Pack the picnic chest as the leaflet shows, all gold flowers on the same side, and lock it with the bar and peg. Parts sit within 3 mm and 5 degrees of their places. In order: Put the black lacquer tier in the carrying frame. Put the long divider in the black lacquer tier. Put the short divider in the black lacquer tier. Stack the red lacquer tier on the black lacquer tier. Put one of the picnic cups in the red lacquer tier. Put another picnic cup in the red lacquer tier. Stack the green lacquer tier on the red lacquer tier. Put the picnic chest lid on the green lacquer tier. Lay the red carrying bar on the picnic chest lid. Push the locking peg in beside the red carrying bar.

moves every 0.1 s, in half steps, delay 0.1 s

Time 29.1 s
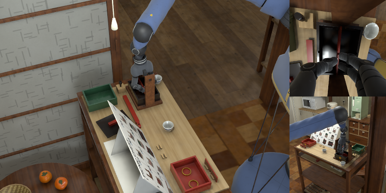C545 R497850619510599500592490538000t500489675i515511677m485511677e551717697

R502512498501500504500
R502508498
R502504498
hold
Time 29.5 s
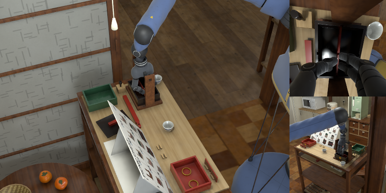C545 R497853619509600500592492538000t500489675i515511677m485511677e551719697

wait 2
Rt500508497i500494498m500494498
R502496498t500499500i500499500m500499500
R502494498t500499500i500501500m500501500
R502494498t500498500i500503500m500503500
R502486498t500497499i500503499m500503499
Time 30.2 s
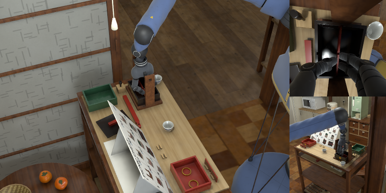C545 R497853619509600500592492538003t500487676i515512677m485512678e551719697

R502478500
R502472500m500502500
R504468499t500498501i500502501m500503501
R504448497t500497502e508474499
